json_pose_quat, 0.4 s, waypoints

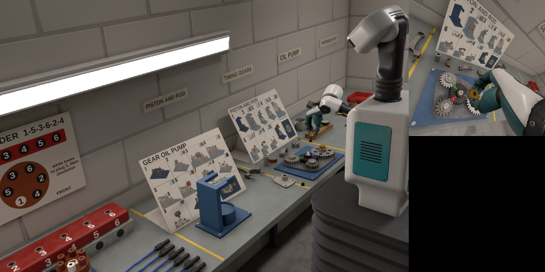R 466 -482 1003, -1 0 -100, 92 -40 -1, 17, tips 15 31 124, 24 64 126, 6 61 125, -11 43 56, -22 42 51. Base. Camera -345 1012 1695, 66 -65 -38, -72 -69 -9
{"arm": {"position": [0.466, -0.482, 1.003], "rotation": [0.002, -0.836, -0.549, 0.005], "gripper": 0.017, "thumb": [0.015, 0.031, 0.124], "index": [0.024, 0.064, 0.126], "middle": [0.006, 0.061, 0.125], "ring": [-0.011, 0.043, 0.056], "little": [-0.022, 0.042, 0.051]}, "base": [0.000, 0.000, 0.000]}

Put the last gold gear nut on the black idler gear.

{"arm": {"position": [0.479, -0.488, 1.002], "rotation": [0.002, -0.685, -0.728, 0.001], "gripper": 0.002, "thumb": [0.018, 0.044, 0.120], "index": [0.022, 0.053, 0.122], "middle": [0.006, 0.059, 0.124]}}
